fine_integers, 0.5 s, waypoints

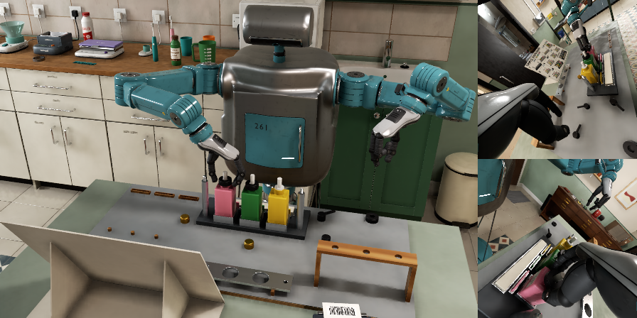R 484 -76 153, -1 -2 -100, 0 100 -2, 43, tips 15 18 125, 24 76 126, 7 76 125. L 465 330 253, 0 0 -100, -71 71 0, 11, tips 15 -28 124, 15 -65 126, 6 -43 74. Base. Camera 1622 247 834, -86 -21 -46, -24 97 0
48434,-7634,15271,-50,-31330,383,4258,1486,1813,12452,2417,7579,12582,694,7561,12546,46459,32972,25345,-12003,29022,-9,1081,1492,-2848,12395,1538,-6518,12580,624,-4339,7409,0,0,0

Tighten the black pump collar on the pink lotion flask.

48551,-7553,15300,16597,-26804,218,4317,1499,1725,12451,2415,7634,12578,693,7567,12542,46458,33010,25412,-12001,29024,-24,1036,1490,-2857,12395,1529,-6495,12574,618,-4355,7417,4,3,0
